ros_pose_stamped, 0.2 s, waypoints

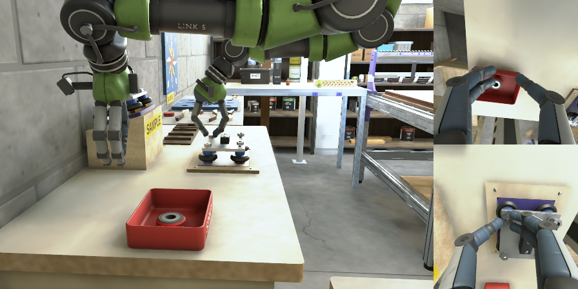R 583 -91 72, 0 1 -100, -90 -44 0, 11, tips 0 -14 145, 12 15 146, -12 13 146. L 562 366 126, 0 0 -100, 38 -93 0, 32, tips 0 25 145, 12 -25 146, -12 -25 147. Base. Camera 176 871 291, 36 -90 -24, -93 -37 0
right_pose: {position: {x: 0.5829, y: -0.0912, z: 0.0718}, orientation: {x: -0.848, y: 0.530, z: 0.002, w: 0.003}}
right_gripper: {position: 0.0106}
right_thumb: {thumb_x: 0.0000, thumb_y: -0.0135, thumb_z: 0.1448}
right_index: {index_x: 0.0115, index_y: 0.0149, index_z: 0.1464}
right_middle: {middle_x: -0.0115, middle_y: 0.0134, middle_z: 0.1460}
left_pose: {position: {x: 0.5617, y: 0.3663, z: 0.1256}, orientation: {x: 0.982, y: 0.191, z: 0.000, w: 0.002}}
left_gripper: {position: 0.0324}
left_thumb: {thumb_x: 0.0000, thumb_y: 0.0248, thumb_z: 0.1449}
left_index: {index_x: 0.0115, index_y: -0.0245, index_z: 0.1465}
left_middle: {middle_x: -0.0115, middle_y: -0.0248, middle_z: 0.1465}
base: {forward: 0.0000, left: 0.0000, turn_left: 0.000}

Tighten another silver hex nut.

right_pose: {position: {x: 0.5814, y: -0.0902, z: 0.0756}, orientation: {x: -0.940, y: 0.342, z: 0.002, w: 0.001}}
right_gripper: {position: 0.0174}
right_thumb: {thumb_x: 0.0000, thumb_y: -0.0176, thumb_z: 0.1448}
right_index: {index_x: 0.0115, index_y: 0.0173, index_z: 0.1465}
right_middle: {middle_x: -0.0115, middle_y: 0.0163, middle_z: 0.1461}
left_pose: {position: {x: 0.5620, y: 0.3662, z: 0.1255}, orientation: {x: 0.982, y: 0.191, z: 0.000, w: 0.002}}
left_thumb: {thumb_x: 0.0000, thumb_y: 0.0249, thumb_z: 0.1449}
left_index: {index_x: 0.0115, index_y: -0.0250, index_z: 0.1464}
left_middle: {middle_x: -0.0115, middle_y: -0.0246, middle_z: 0.1465}
base: {forward: 0.0002, left: -0.0002, turn_left: 0.000}
